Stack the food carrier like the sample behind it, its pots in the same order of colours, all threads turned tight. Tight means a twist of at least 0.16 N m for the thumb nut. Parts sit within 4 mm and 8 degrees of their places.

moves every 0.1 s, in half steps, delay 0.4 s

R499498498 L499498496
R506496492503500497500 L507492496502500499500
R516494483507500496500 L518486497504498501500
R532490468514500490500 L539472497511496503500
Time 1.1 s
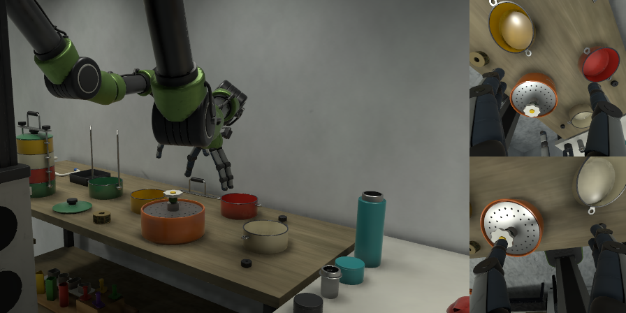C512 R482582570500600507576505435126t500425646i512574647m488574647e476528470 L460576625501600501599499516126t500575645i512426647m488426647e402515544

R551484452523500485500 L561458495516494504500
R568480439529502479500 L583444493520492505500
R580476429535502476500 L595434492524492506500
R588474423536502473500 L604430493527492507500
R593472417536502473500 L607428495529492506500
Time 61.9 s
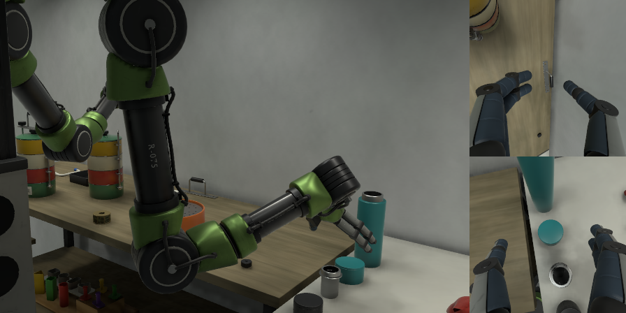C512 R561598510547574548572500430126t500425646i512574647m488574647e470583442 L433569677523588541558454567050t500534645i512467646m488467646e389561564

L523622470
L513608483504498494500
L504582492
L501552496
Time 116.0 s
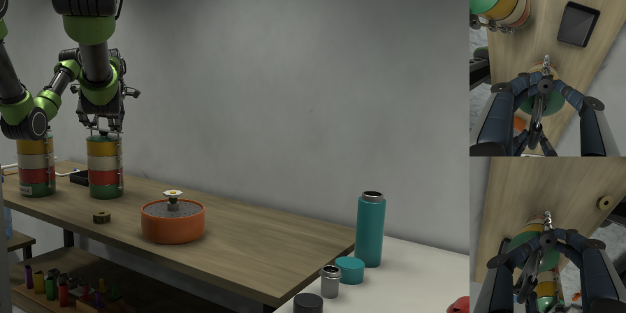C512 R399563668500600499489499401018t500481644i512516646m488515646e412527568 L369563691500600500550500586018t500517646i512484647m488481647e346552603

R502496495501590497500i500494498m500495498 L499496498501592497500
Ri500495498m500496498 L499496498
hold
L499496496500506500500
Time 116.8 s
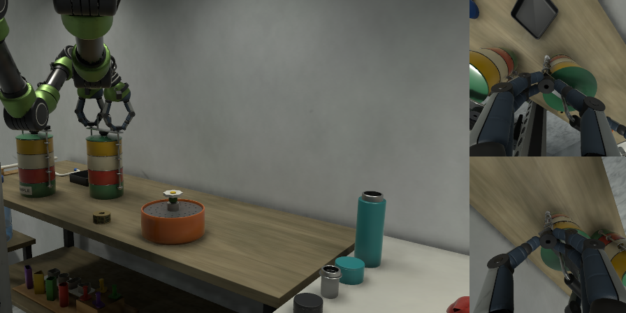C512 R399563668500600500408500461018t500481645i512516646m488515646e404511577 L370563691500600500600500498017t500517645i512485646m488482647e343546614

L500498496
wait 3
R501496497501502502500t500505499i500495499m500495499 L499496496500504500500t500493498i500504499m500506499
R501496497501496502500t500501500i500499500m500499500 L499496496500498500500t500499500i500501500m500501500
R502496499501462502500t500499500i500501500m500501500 L499496498500464500500t500501500i500499500m500499500
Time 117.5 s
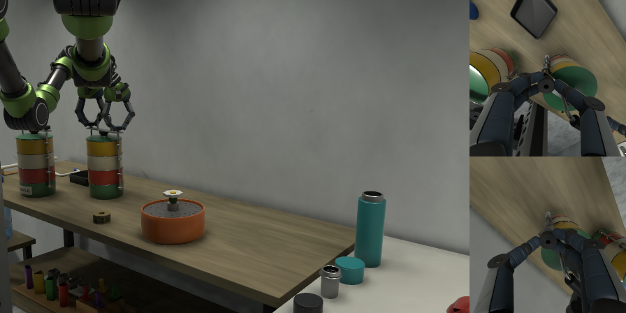C512 R399563668501600500407500462017t500481644i512515646m488515646e404510577 L370563690500600500600500498016t500517645i512485646m488482647e343546614

R501498497500420500500t500497500i500502500m500502500 L499498498500422500500t500502500i500497500m500497500
R501498497500388500500 L499498498500390500500t500503500i500496500m500496500
R500498496502376499500m500502500 L499496498500376500500i500496500
R501496497503372501500t500500499 L499496498500372500500m500499500
R499498498503376501500t500503501m500496500 L501498497502378499500t500495500i500505500m500506500
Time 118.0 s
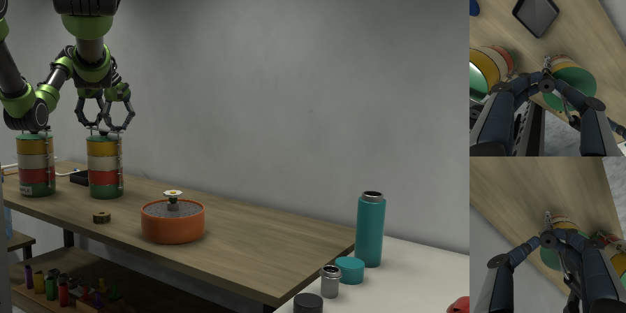C512 R399563669500600499411499454020t500480645i512517647m488516647e405511577 L370563691500600500600500507019t500519646i512484647m488480647e343546613

R500498500503408501500t500503501 L502498499503410501500t500494500i500505500
R500498500502446499500i500499500m500499500 L501498497503448501500t500494500i500505500m500506500
R501498497502476499500t500502499i500495499m500498499 L499498498502476499500t500498499i500501499m500502499
R501498497500496500500t500505497i500492497m500495497 L499498498500496500500t500494497i500505498m500505498
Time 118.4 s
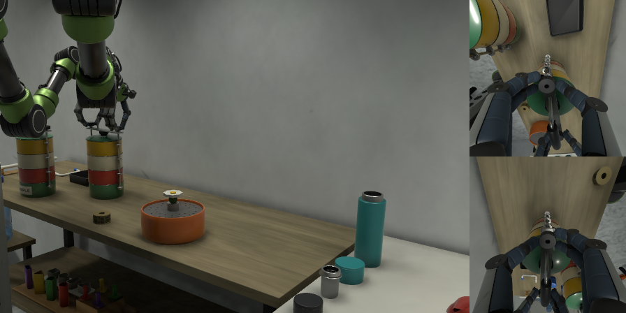C512 R399563668500600499462499408023t500478644i512518647m488518647e409524570 L369563691500600499572501569025t500521646i512480647m488478647e344550606

R503498497500538500500i500493498m500495498 L501498497500536500500t500491496i500508497m500508497
R503498497500580500500t500506498i500492498m500494499 L501498497501580502500
R503498497500612500500m500495499 L500498496500612500500
R502496495502626499500 L500496496502628499500t500491496i500508497m500508497
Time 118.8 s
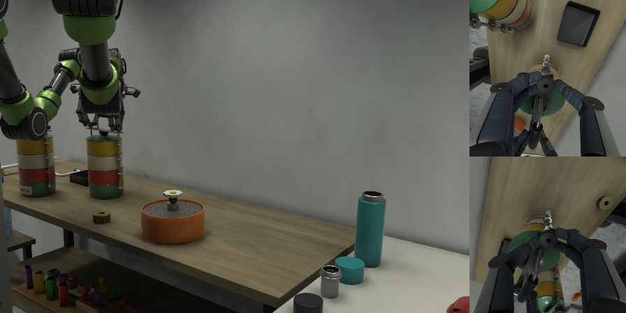C512 R399563669500600500494500400020t500480645i512518647m488516646e412527568 L369563691501600500547500588019t500518646i512482647m488481647e346552603

R502498495501632497500i500494498m500496499 L500496496501632497500t500490496i500509497m500509497
R502496495501626497500t500505499i500496499m500497499 L501496497501628497500t500491497i500506498m500507498
R502496495501594497500t500502500i500499500m500499500 L499496498501594497500t500497500i500502500m500502500
R502496495501548497500t500499500i500501500m500501500 L499496498499550498500t500501500i500499500m500499500
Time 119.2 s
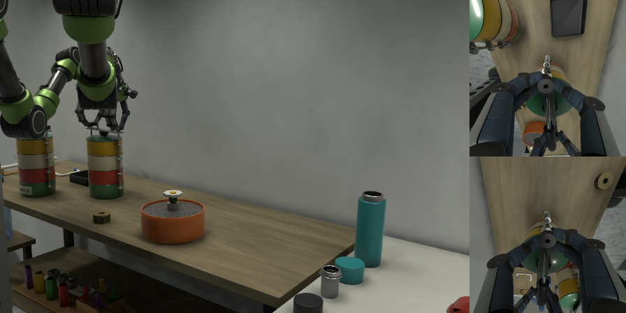C512 R399563669499600499453499412018t500480645i512516647m488514646e410524570 L370563690499600499579501562017t500517645i512484646m488482647e344551605

R502498495502482499500t500498500i500502500m500502500 L499496498500484500500t500502500i500497500m500497500
R500498496500426500500t500497500i500502500m500502500 L499496498500430500500t500503499i500496500m500496500
R500498496500390500500 L499498498500392500500i500495500m500496500
R501496497500374500500t500500499 L499496498500376500500t500502500i500497500m500498500
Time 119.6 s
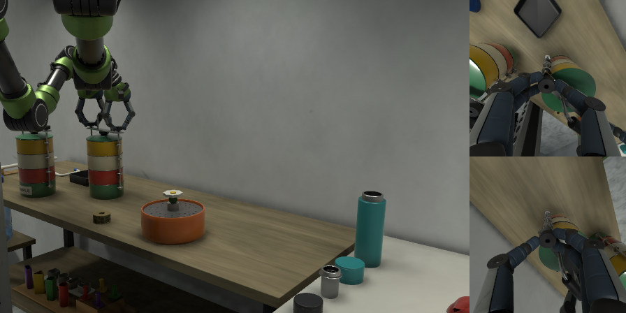C512 R399563669500600500409500459019t500480645i512517647m488515646e405512577 L370563690500600500600500502018t500518646i512484646m488482647e343547613

R501496497502372499500t500502500i500501500m500502500 L499498498500372500500t500501500
R499498498503376501500t500503500i500495499m500496500 L501498497502378499500t500496500i500504500m500505500
R500498500503410501500t500504501i500498499m500499500 L502498499502410499500
R502498499503446501500t500502499i500495498m500496499 L501498497502448499500t500495500i500505500m500505500
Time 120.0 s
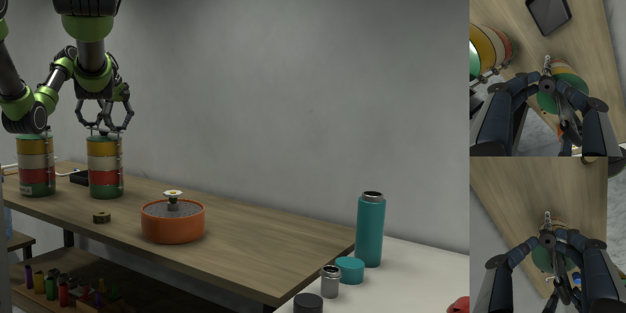C512 R399563668500600499431499427024t500477645i512519647m488517647e406518573 L369563691500600499592501538025t500521645i512480646m488479647e343548610

R502496499502476499500t500505498i500493498m500494498 L499496498503476501500t500501500i500501500m500501500
R501498497500496500500t500508497i500489497m500492497 L499498498501496502500t500497499i500503499m500504498
R501498497500536500500 L501498497500536500500t500493497i500506498m500508497
R500498496500580500500t500507498i500491498m500496499 L502498495500580500500t500489496i500508497m500510496
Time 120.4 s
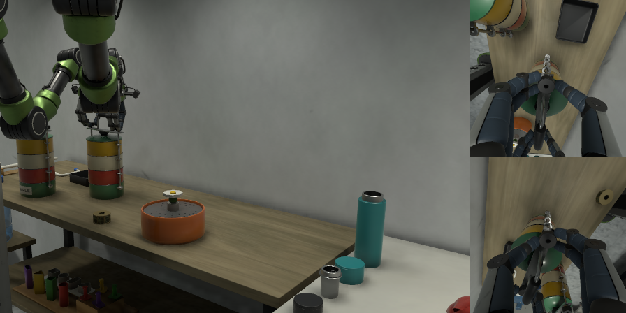C512 R399563668500600499487499401020t500480645i512519647m488516647e412526568 L369563691501600499552500585021t500519645i512482647m488481647e345552604

R500498496500612500500t500505498i500493498m500497499 L502498495500612500500m500509497
R501496497502626499500 L500496496502626499500
R501498497502630499500 L501496497501630497500
R503496497501626497500t500504499i500495498m500498499 L500496496501626497500t500493498i500505499m500507498
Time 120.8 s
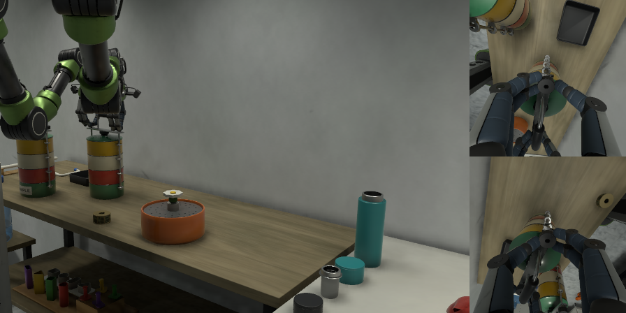C512 R399563669500600499484499401017t500481644i512517647m488513646e412527568 L369563691500600499555501583019t500518645i512483646m488482647e346552603

R502496495501594497500t500501500i500498500m500499500 L500496496499594498500t500497499i500501499m500502499
R502496495501548497500t500499500i500501500m500501500 L499496496499548498500t500501500i500499500m500499500
R502496495502482499500t500498500i500502500m500502500 L499496498500482500500t500502500i500497500m500498500
R500498496500426500500t500498500i500503500m500503500 L499496498500426500500t500502500i500497500m500497500
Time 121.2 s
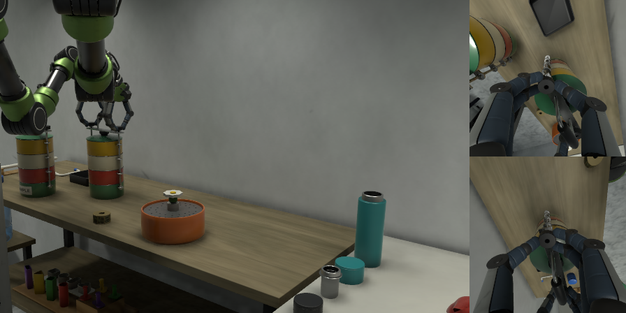C512 R399563669499600499424499435017t500480644i512516647m488513646e407520573 L370563691500600500596500528018t500518645i512484646m488482646e344549609

R500498496500390500500i500502500 L499498496500390500500m500498500
R500498496500376500500t500499500 L499496496500376500500
R501496497502372499500 L499498498500372500500t500501500i500498500
R499496498503376501500t500498501i500495500m500497501 L502498499502378499500t500497500i500503501m500504500
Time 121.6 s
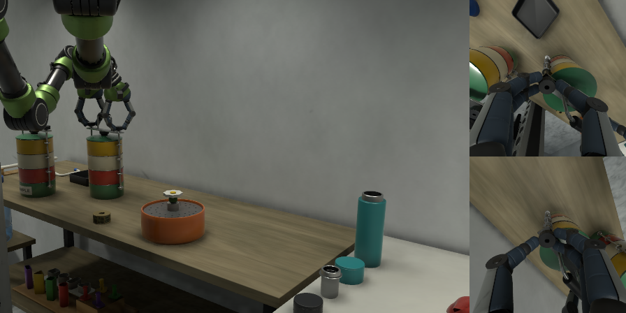C512 R399563669500600500409500458020t500479645i512518647m488514646e405512577 L370563691500600500600500502021t500520645i512483646m488481646e343546613

R500496500503408501500i500494500 L500498500502410499500t500496500m500505500
R502498499503446501500i500494500 L501498497502448499500
R502498499502476499500t500503499i500497498m500500499 L501498497501476502500t500496500i500505500m500500499
R501500497500496500500t500507498i500495497m500498498 L501498497501496502500t500498499i500502499m500503499
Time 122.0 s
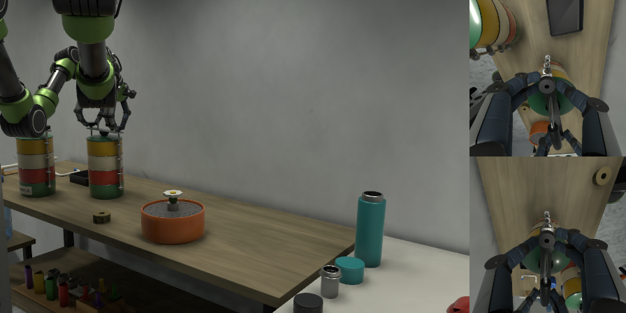C512 R399563668500600499462499408024t500477645i512520647m488516646e409523570 L369563691500600499572501569024t500521645i512480646m488479647e344550606

R501500497500538500500t500511496i500492496m500495497 L501498497500536500500t500494498i500505498m500507498
R500498496500580500500t500507498i500493497m500496498 L501498497500580500500m500509498
R500498496500614500500t500503500i500494499m500498500 L501498497500612500500
R501496497502626499500t500504499i500493498 L500498496502626499500t500494498i500506498
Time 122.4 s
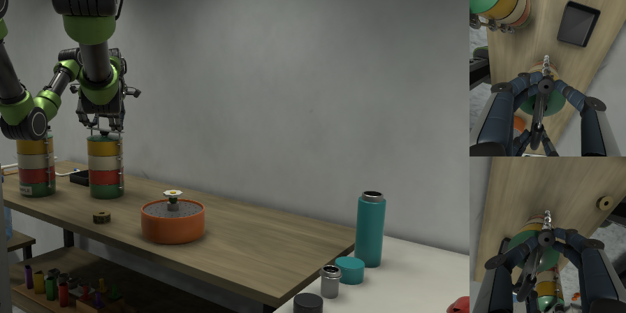C512 R399563669500600500494500400022t500477645i512517647m488514646e412527568 L369563691500600500547500588019t500518646i512484647m488480647e346552603

R503496497501630497500m500498500 L500498496501630497500t500493497
R502496495501626497500t500504499i500495499 L500496496501626497500t500494498i500504499m500505498
R502496495501594497500t500501500i500499500m500499500 L500496496499594498500t500498500i500501500m500501500
R502496495501548497500t500499500i500501500m500501500 L500496496499550498500t500501500i500498500m500499500
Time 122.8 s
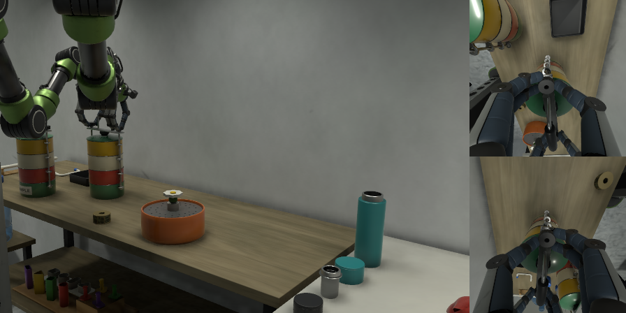C512 R399563669499600499452499412018t500479645i512517647m488512645e410524570 L369563691499600499579501561017t500518645i512485646m488482647e344551606

R502498495502482499500t500498500i500502500m500502500 L499496496500484500500t500502500i500497500m500497500
R500498496500426500500t500498500i500502500m500502500 L499498496500428500500t500502500i500496500m500496500
R500498496500390500500 L499498496500390500500t500502500i500496500
R500496496500376500500t500499500 L500498496500374500500
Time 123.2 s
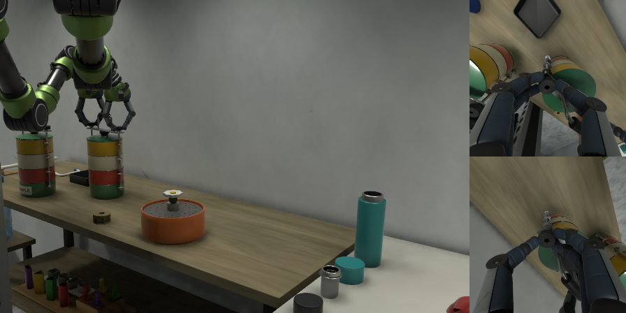C512 R399563669500600500409500459018t500479645i512517647m488512646e405512577 L370563691500600500600500501018t500519646i512485646m488482647e343547613

R501496497502372499500 L499498498500370500500
R499498498503376501500t500503501i500495500m500499501 L500498500502378499500i500504501m500505500
R500498500503408501500t500507501i500497500m500502501 L500498500502410499500t500499500i500504500
R502498499503446501500t500503499i500496498m500498499 L501498497502448499500i500505500m500506500
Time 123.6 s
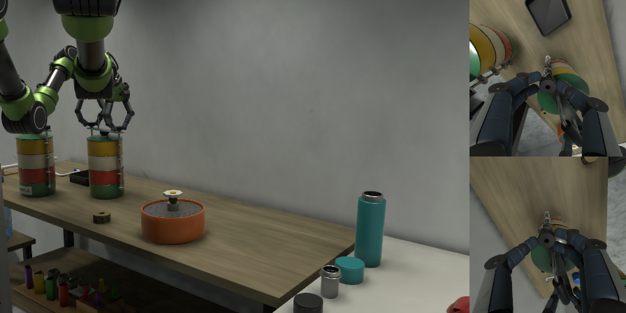C512 R399563668500600499431499427023t500477645i512519647m488514646e406518573 L369563691500600499592500538025t500522646i512481646m488478647e343548610

R500496500502476499500t500505497i500493497m500495498 L501498497501476502500t500498499i500501499m500502499
R501498497500496500500t500503497m500495498 L501498497501496502500t500495498i500503499m500505498
R501498497500536500500t500506498i500491497m500495499 L501498497500536500500t500492497i500505498m500507497
R502498495500580500500m500497500 L500498496500580500500t500492497i500505498m500507497
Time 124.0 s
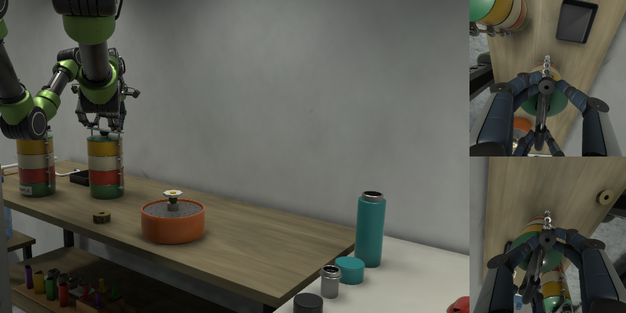C512 R399563669500600500488500401020t500479646i512518648m488514647e412526568 L369563691501600499552500586023t500522646i512483647m488480647e345552604

R500496496500614500500i500492498 L500496496500614500500t500495499i500503499m500506498
R501496497502628499500 L501496497502628499500t500495499i500504499m500507498
R503496497501630497500 L501496497501632497500i500503499
R503496497501624497500 L500496496501626497500t500493498i500503499
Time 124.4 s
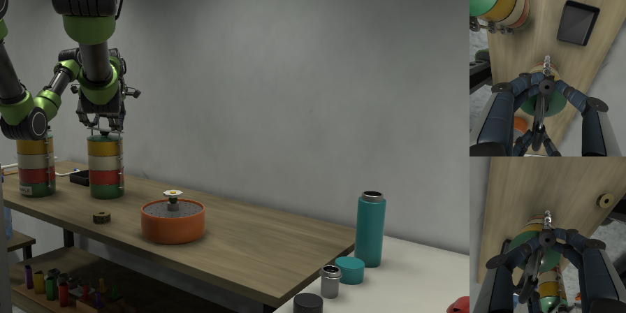C512 R399563669500600499484499401017t500480644i512517646m488512645e412527568 L369563691500600499555501584018t500519644i512486646m488482647e346552603

R502496495501590497500 L500496496499590498500t500491497i500504499m500507498
L500496496499550498500
Lt500490497m500508498
R502496493
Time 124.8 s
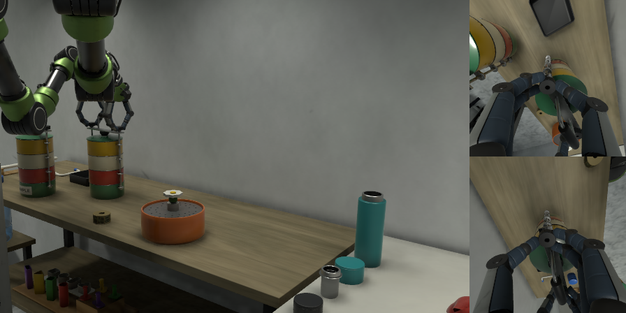C512 R399563669499600499424499436017t500479645i512516647m488511646e407519573 L370563691499600500596501528017t500519645i512487645m488483646e344549609

R502496493500502500500 L498496494500502500500i500504498
Rt500507498i500492497m500496498 L499496496
Rt500508498i500491497
Ri500490497m500495498
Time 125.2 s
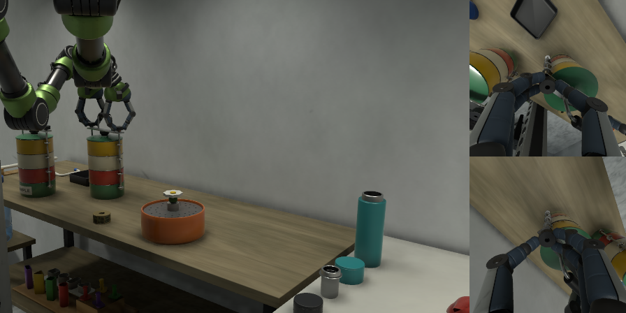C512 R399563669500600500408500461017t500479645i512516647m488511646e405510577 L370563691500600500600500498017t500519645i512487646m488483647e343546614

Rt500504499i500495498m500497499 L500498496t500495499i500502500m500504499
R505496492500504500500t500499500i500499500m500500501 L502498493500504500500t500499500i500500501m500501500
R505498492500482500500t500498500i500502500m500502500 L502498493500482500500t500501500i500498500m500498500
R506498493500442500500t500497500i500503500m500503500 L502498493501442502500t500503500i500497500m500497500
R504498494501402502500 L500498496501404502500
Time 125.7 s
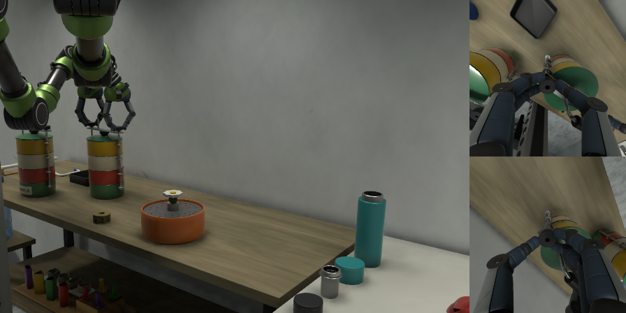C512 R399563669500600500407500462017t500480645i512516647m488511646e404510578 L370563691500600500600500497017t500519645i512488645m488483647e343546614

R504498494501380502500 L500498496501382502500i500498500
R502498495502372499500t500502500m500502500 L501496497502374499500
R501498497502368499500t500503500 L501496497502370499500
R502498499504388499500t500507501i500494500m500501501 L500498500502392499500t500501500i500503501m500506500
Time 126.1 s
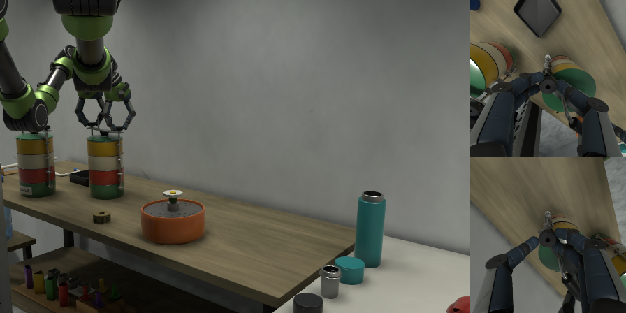C512 R400563668500600499415500448021t500477645i512519647m488513646e405513576 L370563690500600499599500514022t500522645i512485646m488480647e343547613

R502496499504426500500t500499500m500501500 L502498499502428499500
R500496500503462501500i500494499 L502498499502464499500i500499501m500506500
R499498498501484502500t500503499i500498499m500496499 L501498497502484499500t500498500i500501499m500502499
R499498498501514502500t500508497i500495497m500494498 L500500496500516500500t500494498i500504498m500504497
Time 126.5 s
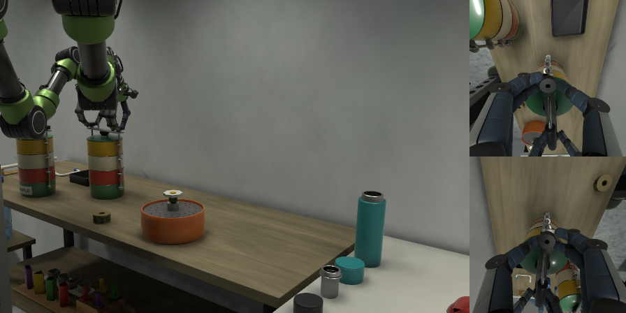C512 R400563668500600498470499405023t500478645i512520647m488515646e410525569 L370563690500600499566501575024t500523645i512484646m488480647e345551605

R501498497501558502500t500510497i500494497m500493498 L500500496500560500500t500490497i500507497m500507496
R501498497500598500500t500506498m500495498 L502498495500598500500i500506498m500506497
R503498497500622500500i500495498 L503496497500622500500t500495499i500505499m500504499
R501496497501630497500 L503496497500630500500
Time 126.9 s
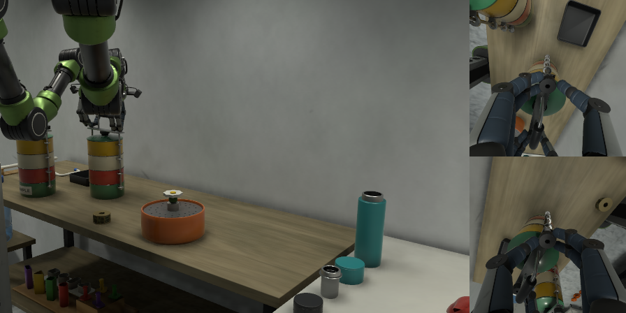C512 R400563668500600500494500400019t500479645i512516647m488515646e413527568 L370563690501600500546500589021t500523645i512485646m488483647e346552603

R503496497501632497500 L502496495502632499500
R503496497501612497500t500503499i500497499m500498499 L502496495501610497500t500498499i500502499m500502499
R503496497501574497500t500499500i500499500m500500501 L502496495501574497500t500500499i500500499m500500499
R502496495502514499500t500498500i500501500m500501500 L501496497499514498500t500502500i500499500m500499500
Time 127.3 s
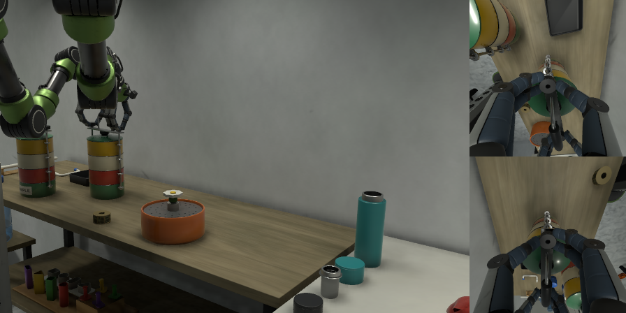C512 R400563668499600499445499417017t500481644i512516646m488514646e410524570 L370563690499600499585501553018t500520644i512486646m488484646e344551606

R500496496502452499500t500497500i500502500m500502500 L501496497500452500500i500499500m500498500
R500498496500406500500 L501498497500404500500
R500498496500380500500t500499500 L501498497500380500500
R501498497502372499500t500502500i500501500m500501500 L501498497500372500500t500498500
